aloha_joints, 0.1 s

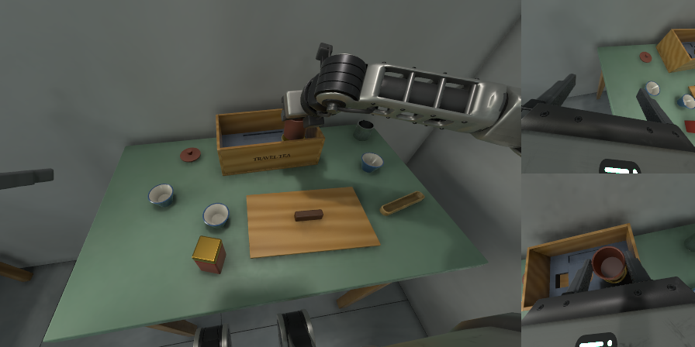R joints 78 47 -80 114 -138 76 69, 544 -168 130, 71 1 -71, 2 -100 0, 57. L joints 3 38 35 128 -114 94 -12, 411 365 160, 71 -28 -64, -37 -93 0, 110. Torso joints 326. Base. Head -9 49. Camera 117 -12 417, 65 -10 -75, -15 -99 0
[0.050, 0.662, 0.612, 2.232, -1.983, 1.644, -0.212, 1.00, 1.362, 0.818, -1.398, 1.996, -2.417, 1.333, 1.204, 0.52, 0.326, 0.000, 0.000, 0.000, -0.149, 0.851]

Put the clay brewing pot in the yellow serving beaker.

[0.050, 0.661, 0.612, 2.231, -1.983, 1.643, -0.212, 1.00, 1.348, 0.818, -1.403, 1.994, -2.432, 1.322, 1.208, 0.44, 0.326, 0.000, 0.000, 0.000, -0.149, 0.851]
